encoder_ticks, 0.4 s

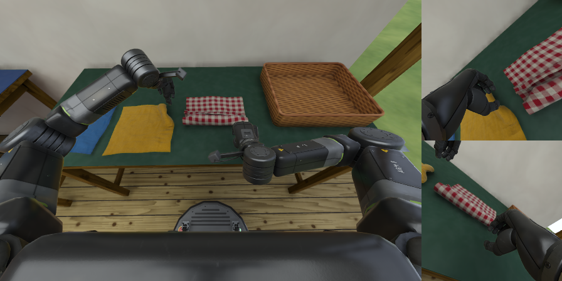R joints 66 38 -92 141 3 -104 93, 385 -102 879, 35 0 -94, 94 -1 35, 24, tips 15 28 125, 21 66 125, 4 67 125, -12 67 122, -27 69 109. L joints 70 39 -61 102 44 -84 53, 558 163 920, 1 1 -100, -100 1 -1, 25, tips 15 -27 125, 21 -66 125, 4 -66 125, -13 -67 121, -28 -69 109. Torso joints 257. Base. Head 0 54. Camera 95 -8 1332, 52 0 -85, 0 -100 -1
2800,2479,1001,3657,2087,867,3103,24,15,28,125,21,66,125,4,67,125,-12,67,122,-27,69,109,2839,2493,1356,3214,2544,1094,2649,25,15,-27,125,21,-66,125,4,-66,125,-13,-67,121,-28,-69,109,257,0,0,2048,2047,2667

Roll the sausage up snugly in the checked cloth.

2800,2483,1001,3660,2087,868,3103,24,15,28,125,21,67,126,4,67,125,-12,67,122,-27,69,109,2840,2492,1356,3215,2544,1091,2651,24,15,-27,125,21,-67,125,4,-66,125,-13,-67,121,-27,-69,109,257,40,76,2049,2047,2666
